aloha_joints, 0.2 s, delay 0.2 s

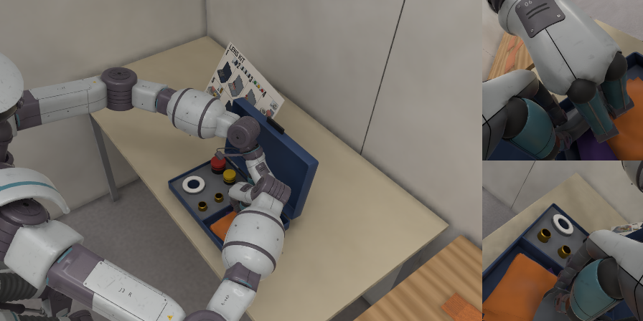R joints 80 64 -55 103 103 -67 -63, 671 -294 78, 12 2 -99, 3 100 2, 0, tips 21 48 151, 30 68 153, 7 68 153. L joints 108 4 -89 70 95 -52 -32, 749 -295 77, 7 0 -100, 3 100 0, 0, tips 22 -50 152, 29 -69 154, 6 -67 154. Torso joints 419. Base. Camera 71 -986 1263, 45 53 -72, 78 -63 2
[1.883, 0.071, -1.545, 1.224, 1.654, -0.916, -0.567, 0.00, 0.022, -0.050, 0.152, 0.029, -0.069, 0.154, 0.006, -0.067, 0.154, 1.398, 1.115, -0.962, 1.793, 1.806, -1.163, -1.096, 0.00, 0.021, 0.048, 0.151, 0.030, 0.068, 0.153, 0.007, 0.068, 0.153, 0.419, 0.000, 0.000, 0.000]

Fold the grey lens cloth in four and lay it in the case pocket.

[1.861, 0.111, -1.552, 1.253, 1.648, -0.903, -0.583, 0.00, 0.024, -0.066, 0.146, 0.029, -0.056, 0.149, 0.006, -0.063, 0.152, 1.381, 1.082, -0.977, 1.801, 1.765, -1.132, -1.071, 0.00, 0.023, 0.063, 0.146, 0.029, 0.058, 0.150, 0.007, 0.063, 0.151, 0.419, 0.000, 0.000, 0.000]
